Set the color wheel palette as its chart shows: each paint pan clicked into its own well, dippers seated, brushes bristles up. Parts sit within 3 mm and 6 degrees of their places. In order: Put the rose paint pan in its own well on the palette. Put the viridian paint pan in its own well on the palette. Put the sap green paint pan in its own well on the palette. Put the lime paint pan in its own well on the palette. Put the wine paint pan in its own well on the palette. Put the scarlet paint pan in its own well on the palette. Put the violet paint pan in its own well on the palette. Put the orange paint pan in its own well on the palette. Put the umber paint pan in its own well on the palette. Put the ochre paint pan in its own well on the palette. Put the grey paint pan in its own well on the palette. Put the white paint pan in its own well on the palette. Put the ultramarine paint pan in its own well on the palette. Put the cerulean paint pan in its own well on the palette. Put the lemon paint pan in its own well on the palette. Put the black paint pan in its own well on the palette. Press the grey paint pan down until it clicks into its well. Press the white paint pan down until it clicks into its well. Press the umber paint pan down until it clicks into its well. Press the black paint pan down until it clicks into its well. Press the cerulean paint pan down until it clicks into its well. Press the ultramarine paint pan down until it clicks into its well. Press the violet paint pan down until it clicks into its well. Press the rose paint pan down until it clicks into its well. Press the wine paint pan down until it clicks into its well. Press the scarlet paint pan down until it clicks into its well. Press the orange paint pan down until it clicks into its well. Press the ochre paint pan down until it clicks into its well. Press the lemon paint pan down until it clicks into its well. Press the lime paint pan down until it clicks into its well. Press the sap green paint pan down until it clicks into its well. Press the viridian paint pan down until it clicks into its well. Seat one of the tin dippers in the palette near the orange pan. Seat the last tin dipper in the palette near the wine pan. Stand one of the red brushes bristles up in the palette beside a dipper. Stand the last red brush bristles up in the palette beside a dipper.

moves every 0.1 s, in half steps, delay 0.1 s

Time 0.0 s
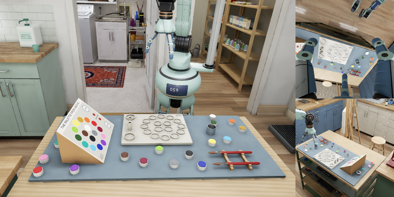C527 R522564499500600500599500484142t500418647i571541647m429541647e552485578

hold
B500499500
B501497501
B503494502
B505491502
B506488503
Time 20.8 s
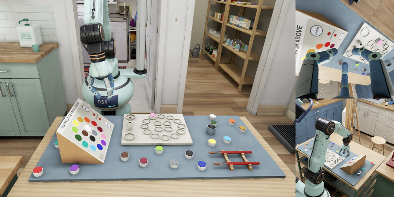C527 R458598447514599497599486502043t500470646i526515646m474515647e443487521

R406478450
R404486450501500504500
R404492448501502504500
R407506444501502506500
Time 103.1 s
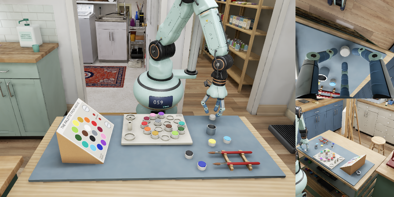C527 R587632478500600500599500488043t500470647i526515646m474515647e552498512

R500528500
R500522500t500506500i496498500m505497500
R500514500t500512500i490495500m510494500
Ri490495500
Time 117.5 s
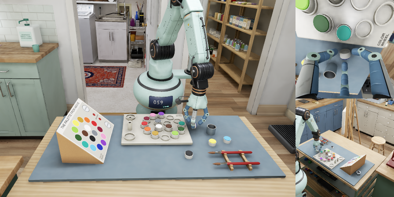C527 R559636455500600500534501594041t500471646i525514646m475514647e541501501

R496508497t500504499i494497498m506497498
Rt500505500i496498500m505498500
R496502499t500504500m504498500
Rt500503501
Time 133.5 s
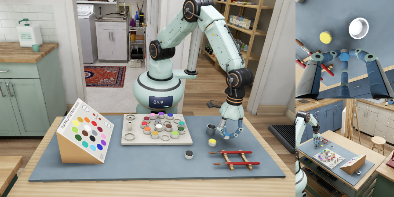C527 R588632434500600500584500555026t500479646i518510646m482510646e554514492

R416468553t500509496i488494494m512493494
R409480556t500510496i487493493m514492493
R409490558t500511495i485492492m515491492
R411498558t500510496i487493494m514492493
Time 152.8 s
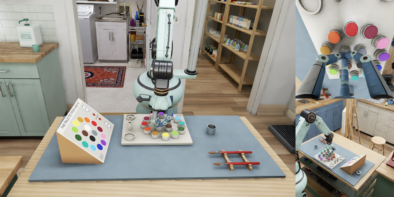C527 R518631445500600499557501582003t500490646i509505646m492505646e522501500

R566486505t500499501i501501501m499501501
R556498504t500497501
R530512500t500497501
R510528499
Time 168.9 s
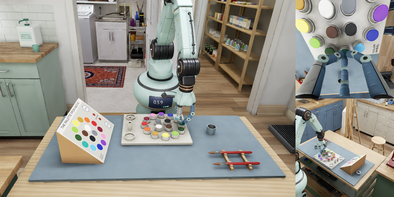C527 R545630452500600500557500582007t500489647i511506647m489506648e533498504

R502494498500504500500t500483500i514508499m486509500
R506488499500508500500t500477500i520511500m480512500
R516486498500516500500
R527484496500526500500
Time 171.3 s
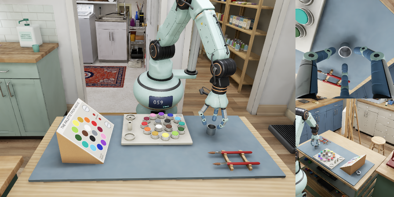C527 R578628446500600500600500505054t500465647i530517647m470518647e547504500

R500536500
R500528502t500506500i494497500m505497500
R500516502t500502500i498499500m502499500
R500506500t500505499i493496498m507496498
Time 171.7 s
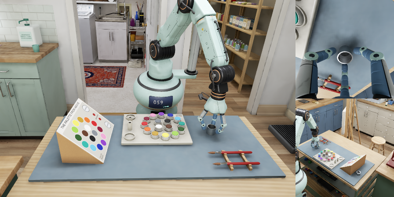C527 R578635447500600500600500505052t500466647i530517647m470517647e549507497

Rt500505500i495498500m505497500
Ri496498500
Rt500504501i497499501m503498501
Rt500504500i496498500m504498500
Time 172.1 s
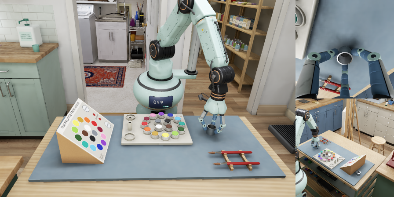C527 R578636447500600500600500505038t500473647i523514646m476514647e549508497

Rt500504498i495497498m505497498
Rt500507497i490494496m510494496
Rt500510495i487492493m514492493
Rt500510496m513493494
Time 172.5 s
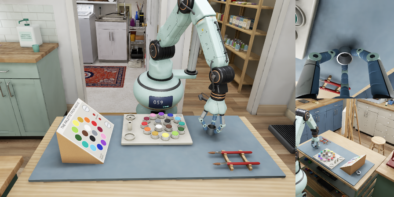C527 R578636447500600500600500505034t500475646i522513646m478513646e549508497

Ri488493494
Ri488493495
hold
R500498500
R492486499
R480472497
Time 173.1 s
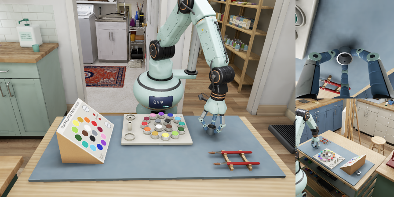C527 R578636447500600500600500505033t500475646i521512646m478512646e549508497

R455462491
R427460486
R409466483
R403474484
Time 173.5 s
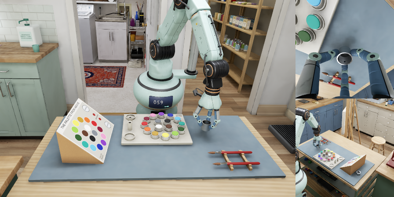C527 R568628445500600500600500505033t500475646i521512646m478512646e543503500

R400478482
R400482482
R398486481
R400488482
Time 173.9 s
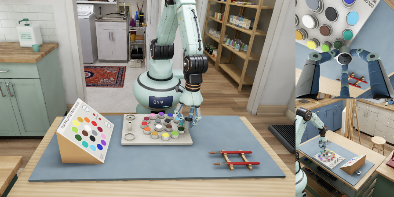C527 R546623441501600500600499505033t500475646i521512646m478512646e533500502

R398492481
R400494482
R398496481
R400498482
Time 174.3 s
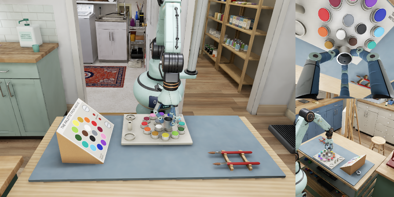C527 R524621436501600500600499506033t500475646i521512646m478512646e524500501

R400502482
R398506481
R402510482
R411516483
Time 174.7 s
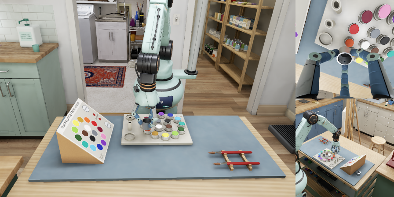C527 R505621433501600500600499505033t500475646i521512646m478512646e515503498

R435522489
R463522493
R484516496500500502500
hold
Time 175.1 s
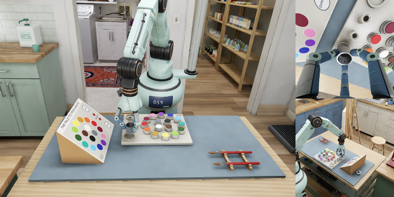C527 R487626429501600500600499506033t500475646i521512646m478512646e508508493

R500502500
hold
hold
hold
R502512502
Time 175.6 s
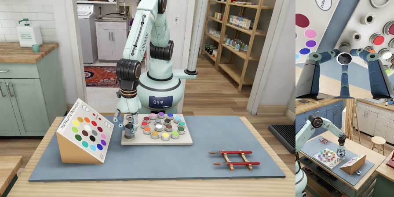C527 R487627429500600500600500506033t500475646i521512646m478512646e508508493

R502526502
R500526500
R500518500
R500510500
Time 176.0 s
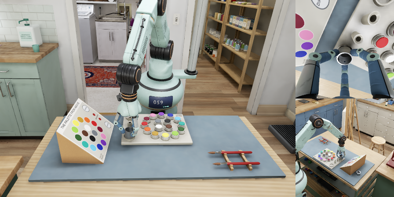C527 R487631429500600500600500506033t500475646i521512646m478512646e507510491

R500504500t500507498i491494496m509495496
R500502500t500502499i497498499m503498499
Rt500499500i501501500m499501500
Rt500497500i503502500m497502500
Rt500495500i504503500m496503500
Rt500493500i506503500m494503500
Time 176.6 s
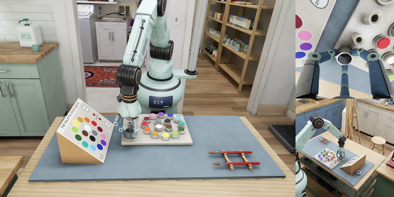C527 R487632429500600500600500506037t500473646i523513646m477513646e507511490

Rt500495500i504502500m496502500
hold
hold
hold
R498480500t500498500i502501500m498501500
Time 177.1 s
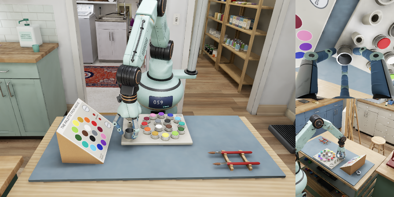C527 R487632429500600500600500506049t500467646i528516646m472516646e507511490

R492458501
R473436504
R450424509500502498500
R430422512
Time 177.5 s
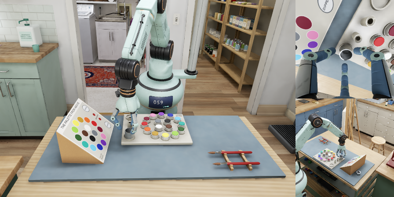C527 R485626429500600500600500506052t500465646i529517646m470517646e507507494

R417426512
R411432512500502500500
R409438513502504498500
R407442513
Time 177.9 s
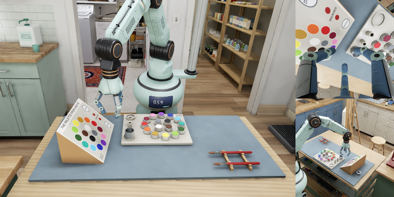C527 R467608432501600499600499504053t500465646i530517646m470517646e502504500

R403448512500502500500
R401454514500502500500
R399460516500502500500
R397474516500502498500
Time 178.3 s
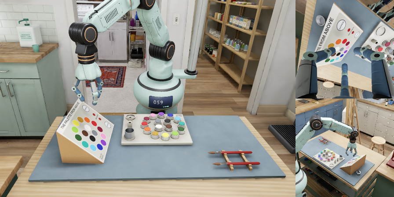C527 R449597434503600500600498502053t500465646i530517646m470517646e493506502

R393490515
R401524514500502500500
R419558513
R447586506500502500500
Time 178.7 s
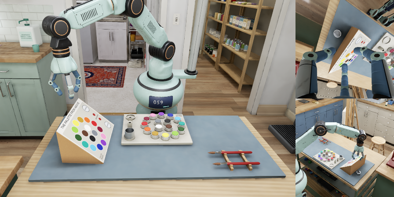C527 R423594438504600500600496501053t500465646i530517646m470517646e480515500

R469604504500502500500
R486608502500502500500
R494602501500502500500
R498580500
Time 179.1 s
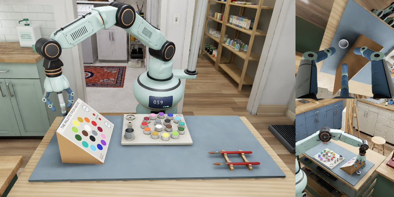C527 R415612439505600500600495500053t500465646i530517646m470517646e471525496

R500554500
R502528500498502500500
hold
R500500500500500500500
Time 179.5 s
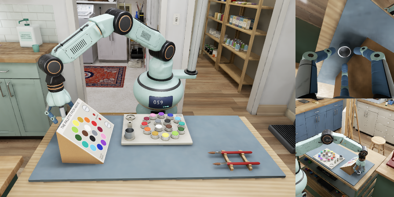C527 R415628439505600500600495499053t500465646i530517646m470517646e469531494

hold
hold
hold
R500516500
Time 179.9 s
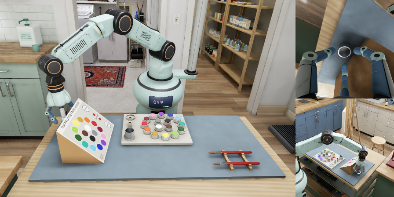C527 R415628439505600500600495499053t500465646i530517646m470517646e469531494

R500532500
R498534500
R498528500t500505500i496498500m505498500
R500516500t500511500i491495500m510495500
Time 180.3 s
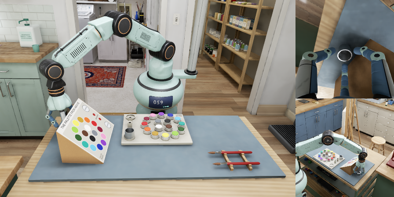C527 R415633439506600500600494499053t500465646i530517646m470517646e468533493

R502508500t500511500i491495500m509495500
Rt500502499i497498499m503498499
Rt500505498i492495497m508495497
Rt500509496i487493494m512493494
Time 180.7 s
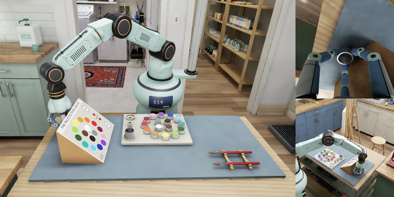C527 R415636439505600500600495499037t500473646i524514646m477513647e468534493

Rt500510497i487493495m512493495
R498498502
R494490513
R488484531
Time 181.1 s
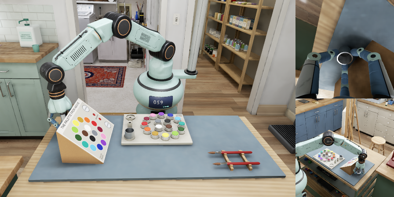C527 R415636439505600500600495498035t500474646i522513645m478512645e468534493

R481482560
R478482584500498500500
R484484601
R497490605
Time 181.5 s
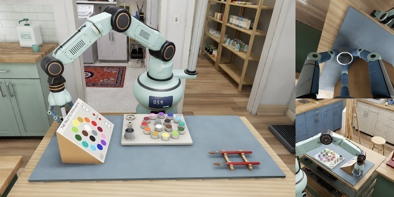C527 R412633449505600500600495499035t500474646i522513645m478512645e467527499

R520494600502498500500
R543496593502496500500
R568496576
R589498557
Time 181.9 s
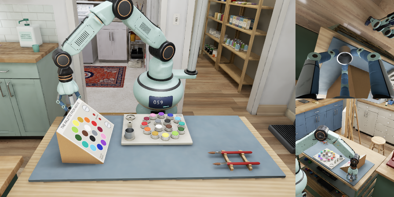C527 R415631473505600500600495501035t500474646i522513645m478512645e470515509

R600498535502498498500
R605496515
R607496501500498498500
R606494491500498500500i489493496
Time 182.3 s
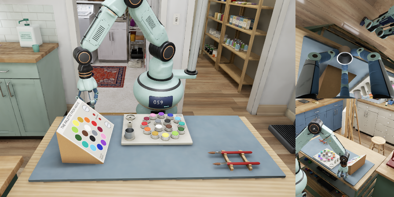C527 R436630482505600500600495502035t500474646i522513645m478512645e482503513

R607492483500498500500
R604490477500498498500
R603490470
R600488466500498498500
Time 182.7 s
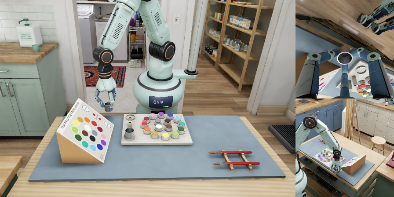C527 R456629480504600500600496503035t500474646i523512646m479512645e496497514

R594484461
R587484458500498498500
R564494465
R538504477
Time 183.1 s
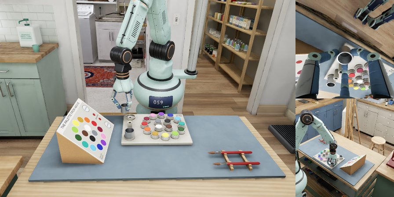C527 R480625471504600501600496505035t500474646i523512646m479512645e507493514

R516506488
R503504494
R498502500
hold
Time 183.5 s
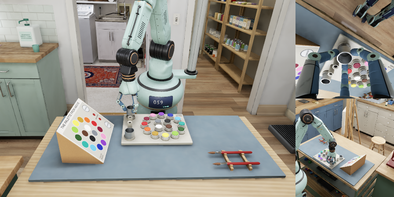C527 R485626468505600501600495505035t500474646i523512646m479512645e508494513

R500500500
hold
R500502500500498500500i488493495m510493496
R500512500
R500522500
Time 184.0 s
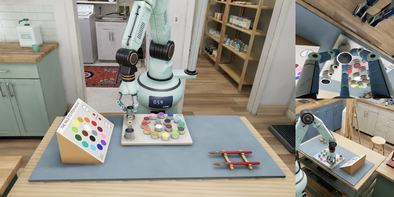C527 R485626468505600501600495505035t500474646i523512646m479512645e508494513

R500522500
R498518500
R500512500
Rt500507497i491494496m507495497
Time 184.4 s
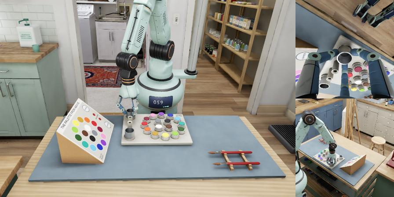C527 R484631468505600501600495506035t500474646i523512646m479512646e506496509

Rt500502499i497498499m503498499
R500500500t500499500i501501500m499501500
Rt500497500i503502500m497502500
Rt500496500i504502500m496502500
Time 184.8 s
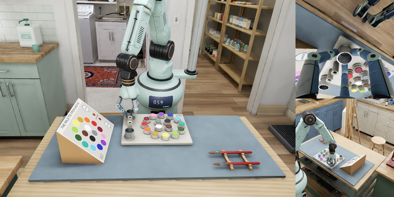C527 R485632468505600501600495506036t500473646i523512646m478512646e506496509

hold
Rt500497500i503502500m497502500
Rm497502500
Rm498502501
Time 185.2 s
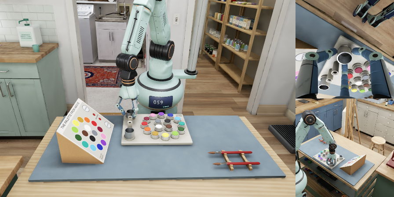C527 R485632468505600501600495506045t500469646i527515646m474515646e506496509

Rt500499501
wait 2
Ri500501501
R500498500
R500482500
R498466500
R498472502
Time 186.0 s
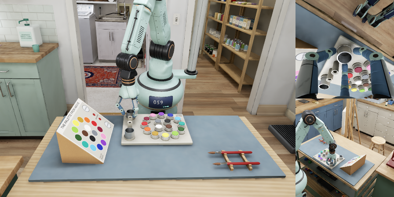C527 R485630468505600501600495506049t500467647i528517647m472517647e507496510

hold
hold
hold
Rt500497501i502501501m497501501
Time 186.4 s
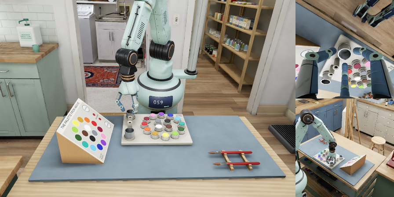C527 R484626468505600500600495506049t500467647i528517647m472517647e508494513

Rt500486503i512507503m487507503
Rt500470503i527516503m472516503
Rt500463501i537521500m464521500
Rt500468497i532518496m469518496
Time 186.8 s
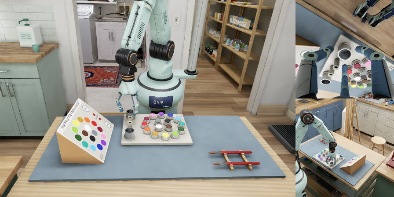C527 R484627468505600501600495506076t500453650i539523650m460523650e508494512

Rt500478496
Rt500489497m492505497
hold
hold
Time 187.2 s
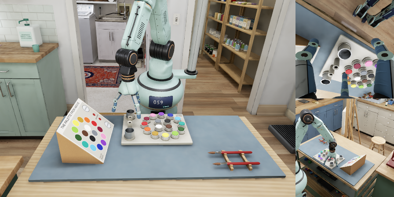C527 R484627468505600501600495506142t500421647i569540647m431540647e508494512

hold
R507494497500498500500t500513500i489494500m511494500
R516486490500494500500
R531484482500488500500t500511500i490494500m510494500
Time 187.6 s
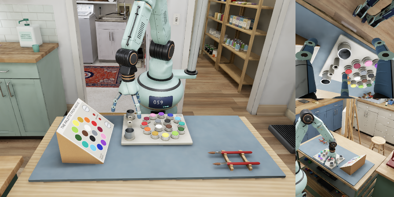C527 R485626468505600501600495506142t500421647i569540647m431540647e508494513

R546486474500480500500t500506500i491494500m509494500
R559490468500474500500t500505500i490494500m510494500
R566492463500472500500t500505500i490494500m510494500
R568494461498472500500t500506500i490495500m510494500
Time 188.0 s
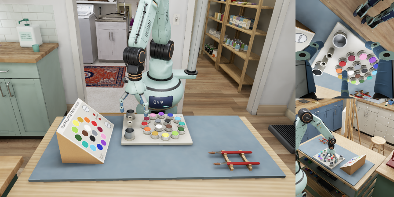C527 R494623463505600501598495520112t500434647i555531647m445532647e513493513

R568498461498472500500t500507500i490494500m510494500
R568500461500472500500t500508500i490494500m510494500
R568500461500472500500t500508500i490494497m510494497
R568502461498472500500t500509499i490494492m510494492
